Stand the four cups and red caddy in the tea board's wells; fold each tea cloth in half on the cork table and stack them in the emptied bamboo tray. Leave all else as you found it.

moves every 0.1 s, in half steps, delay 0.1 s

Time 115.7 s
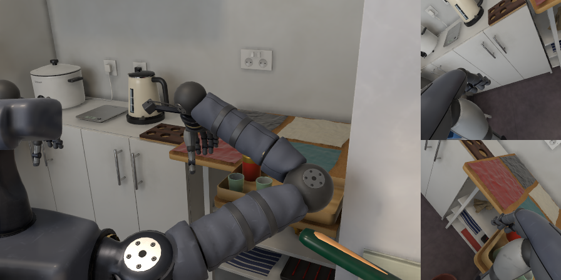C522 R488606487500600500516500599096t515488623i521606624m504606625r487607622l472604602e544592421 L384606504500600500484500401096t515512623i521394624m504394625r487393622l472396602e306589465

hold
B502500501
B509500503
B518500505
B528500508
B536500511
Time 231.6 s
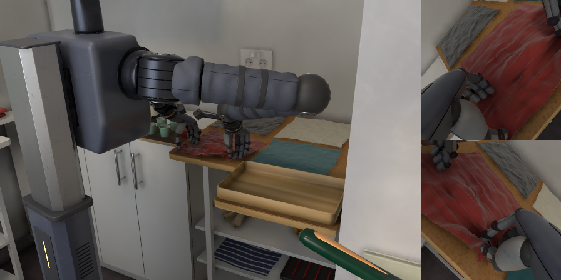C522 R514635555500600501525499597000t522547621i529557626m504541622r488547622l472548609e554560469 L475634581500600500427500432061t515491624i521415625m504415625r488415621l472413609e396582618

L500502500
L500504500
L500506500
L500508500
Lm500500501
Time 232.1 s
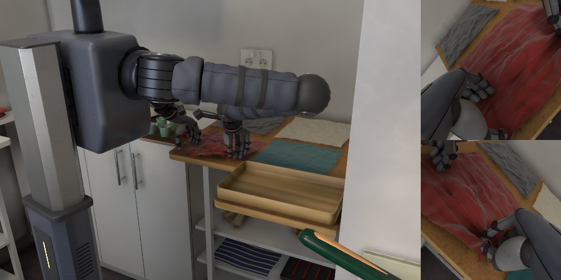C522 R514635555500600501525499597000t522547621i529557626m504541622r488547622l472548609e554560469 L476635581500600500427500432061t515491624i521416625m504416625r488415621l472413609e396582618

hold
Lm501499501
Lt500499501i501500501
hold
Lt500494500i500505500m500504500r500505500l500505500
Lt500496500i500504500m500505500
Lr500505500l500504500
L498506500t500500499i500505500m500505500r500505500l500504500
Lm500505500r500505500l500504500
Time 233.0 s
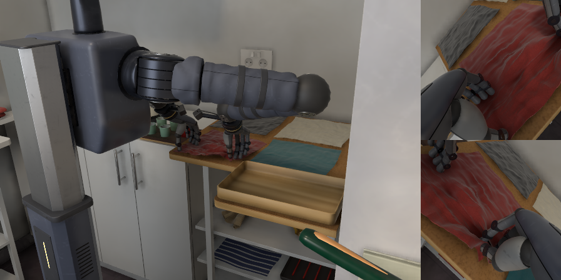C522 R514635555500600501525499597000t522547621i529557626m504541622r488547622l472548609e554560469 L476635581500600500427500432059t515492625i521418626m504418625r488420622l472418609e396582618

Lm500505500r500505500l500504500
Lt500500501i500505500m500505500r500505500l500504500
L496508498t500500501m500505500r500505500l500504500
Li500505500m500505500r500505500l500504500
Li500505500m500505500r500505500l500504500
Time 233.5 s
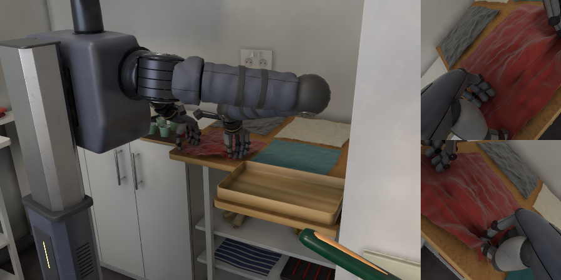C522 R514635555500600501525499597000t522547621i529557626m504541622r488547622l472548609e554560469 L476635581501600500427501432055t515491624i521421626m504423625r488428622l472425609e396582618

Li500505500m500505500r500505500l500505500
Li500506500m500505500r500505500l500505500
Li500506500m500501500r500505500l500505500
Li500507500r500505500l500505500
Li500508500r500505500l500506500
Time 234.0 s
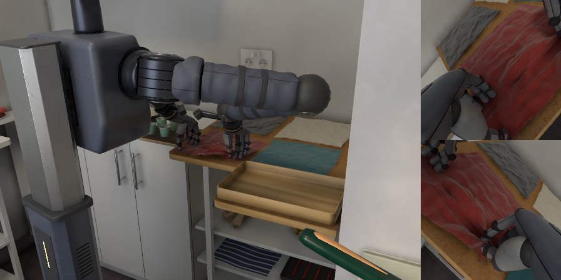C522 R514635555500600501525499597000t522547621i529557626m504541622r488547622l472548609e554560469 L476635582501600501427501432053t515492625i521423626m504424626r488436622l472433609e396582618

Lt500495500i500505499m500502500r500494500l500496500
Lt501489499i500508498m500504499r500493500
Lt501487499i500510498m500504499l500495500
Lt501488499m500505499r500499500l501500500
Lt501489499i500508499m500505500r500502500l500502500
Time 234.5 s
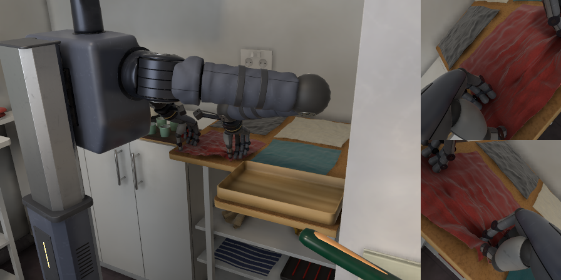C522 R514635555500600501525499597000t522547621i529557626m504541622r488547622l472548609e554560469 L476635581501600500427501432043t515485624i521427625m504427625r488432622l472430609e396582618

Lt500491499i500509499m500504500r500504500l500503500
Lt500493499i500510499m500504500r500504500l500504500
Lt500495500m500504500r500504500l500504500
Lt500496500i499510499m500504500r500504500l500504500
Lt500496500i499510499m500504500r500504500l500503500
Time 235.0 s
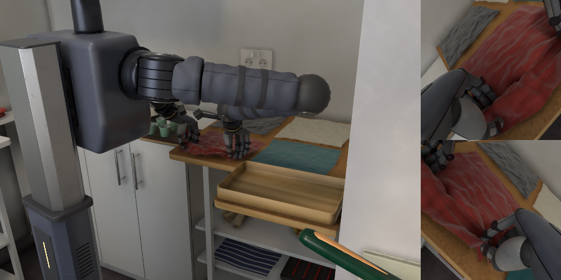C522 R514635555500600501525499597000t522547621i529557626m504541622r488547622l472548609e554560469 L476635582501600500427501432027t515474623i521431626m504434625r488437622l472435610e396582618

Lt500495499i499511498m500504499r500504500l500503500
Lt500495499i500512497m500504499r500504500l500504500
Li500512498m500503500r500503500
Lr500502500l501503500
Lt500498500m500502500r500502500
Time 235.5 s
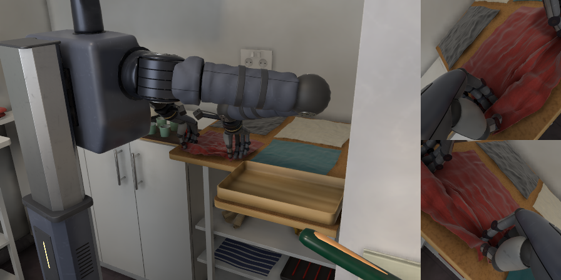C522 R514635555500600501525499597000t522547621i529557626m504541622r488547622l472548609e554560469 L476635582501600500427501432015t516468622i521437626m504440624r488443622l472441610e396582618

Lt500497500i500509498m500503500r500503500l500503500
Lt501494499i500511497m500504499
Lt501490497i499513496m500505499r500503500l500503500
L496506498t501491497i499512496r500503500l500503500
L496504498m500503500
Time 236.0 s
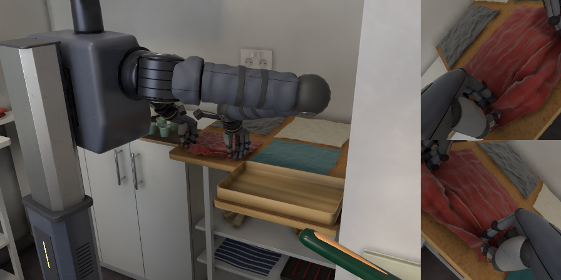C522 R514635555500600501525499597000t522547621i529557626m504541622r488547622l472548609e554560469 L476635581501600500427500432000t516460621i521446624m504445624r488447622l472445610e396582618

Lt500495499i500508498r500502500
Lm501503499r500502500l500502500
Lt500493498i499509498r500502500
Li499510497m500504499r500502500l501503500
Lt500492498r500502500
Lr500502500
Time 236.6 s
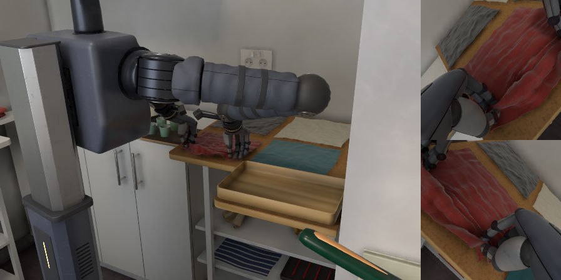C522 R514635555500600501525499597000t522547621i529557626m504541622r488547622l472548609e554560469 L476635581500600500427500432000t516460622i521447625m504448624r488451622l473449610e396582618

Rl500501500 Lt501491497m500503499l500501500
Rt496513493i492488495m500505501r499508501l498507501 Lt500499499i500502499m500496501r499494501l498494501
R500500500t494488502i494505499m498523504r499519502l497519503 L496504498t499515502i500485501m500481502r499477502l497482502
R500498500t494467504i495522500m499538504r499533500l500531501 L496502498t499527502i500475500m500473501r500468500l499469500
R502496500t496462503i498525499m500532502r500524499l501525499 L498498500t499527502i500471500r500476499
R502494500i498520500m502523499r502514498l502514498 L500494502i500474499m501479500r501489498l502485498
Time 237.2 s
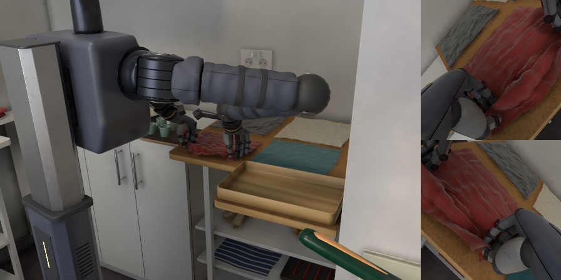C522 R514634555500600501525499597027t516527625i523570626m503569626r486572623l470574612e554560469 L475635581500600500427500432034t515478624i521431625m504428625r487426623l470426611e396582618

R500492500t499489499i498508499m502512498r501508499l502508498 L500492500i500485499m501490500r501494499l502493498
R498490498t500498500m501505500 L500492498i500498500m500497500
R500490498m500500501 L500492496i500504501r500497500
R500492500 L498490496l500499500
R500492500 L498490498m500501500
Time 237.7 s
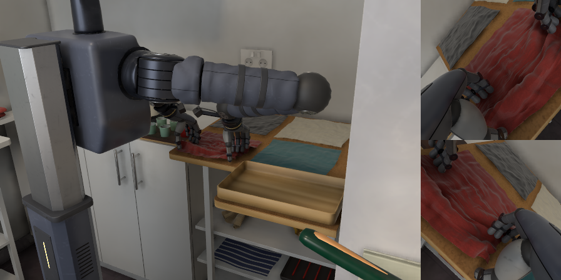C522 R514632555500600501525499597058t515510624i521583625m505584625r487584622l472585609e554559468 L475633581500600500427500432059t515490624i521415625m504416625r488417622l472415609e396581618

R500492500498500500500 L498492500500500502500i500501500
R500492498 L498492500
R500492500 L500492498
R500492500 L500492498
R500494498
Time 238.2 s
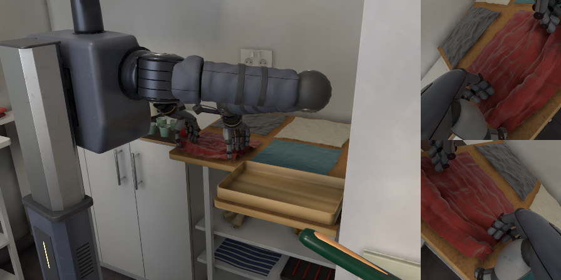C522 R514630554500600500525500597058t515511624i521583625m504583626r487584622l472585609e554558468 L475630580499600500427499432058t515490624i521417625m504417625r487417622l472415609e397580618

L500498500
L500498500
hold
hold
hold
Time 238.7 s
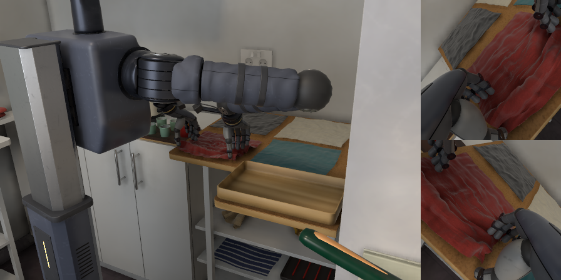C522 R514629554500600500525500597058t515511624i521583625m504583626r487584622l472585609e554557468 L475630580499600500427499432058t515490624i521417625m504417625r487417622l472415609e397580618

hold
R502496504500502502500t500502500i500499500m500499499r500497500l500498500 L500498500500498500500t500498500i500501500r500502500l500503500
R506492508500506502500t500508500i500496500m500498499 L500496504t501492500i500504500m500502500
R511486515502508502500t500503500i500498500m500499500 L501490510498496498500t500497500i500501500m500501500l500502500
R517484521502508504500t500509499i500495500m500497500 L501486516496492496500t501491500i500505500m500503500
R521486529502512506500t500498500i501500500m500499500 L507486526496486496500t500502500i500501500m500502500
R522492535502514506500 L512490535496482496500
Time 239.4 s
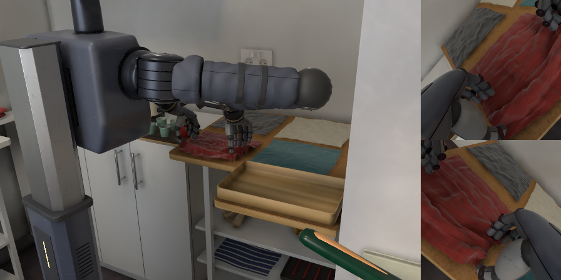C522 R517626558497600501531500595047t515518624i521579625m504581625r487581622l472583609e554556470 L475627583501600498430499428048t516483624i521421625m504419625r488419622l472417609e396579619

R524500537502516504500i500501500e501498528 L514498539496482496500e494494504
R522508535502516504500e501502528 L514508537496484496500i500499500e494496502
R515518525e499510520 L511518527
R507526512e499512510 L507524514
R502522504 L502522504
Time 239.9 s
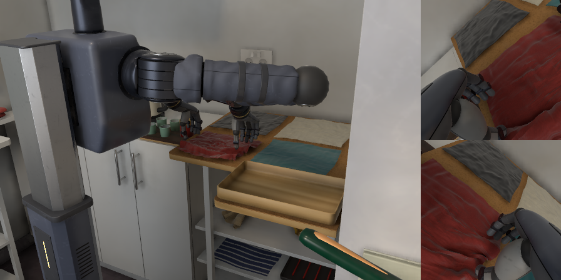C522 R522629567493600502542501591052t515514624i521580625m504581625r487581622l472583609e554558476 L479629591504600495440499420052t515487624i521420625m504420625r488419622l472417609e394580619

R500516500 L500516500
L500508500
hold
hold
R500502500
R500508502 L500506498
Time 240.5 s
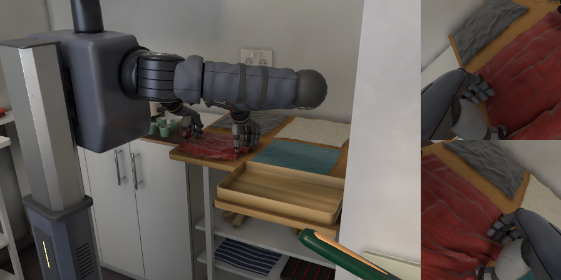C522 R522632567494600502542500591052t515514624i521580625m504581625r487581622l472583609e554559476 L479632592504600496440499420052t515487624i521420625m504420625r488419622l472417609e394581618

R500514504 L500512500
R500516502 L500514500
R498516500 L500514500
R498512500 L500510500
R498510500 L498508498
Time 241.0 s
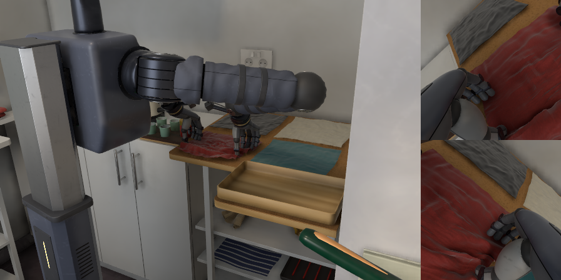C522 R522635567494600503542500591052t515514624i521580625m504580624r487581622l472583609e553561477 L479635592505600496440500420052t515487624i521420625m504420625r488419622l472417609e394582618

R498508500m500500501
L500506500
hold
R500506498
Lm500499501
Rm500501501
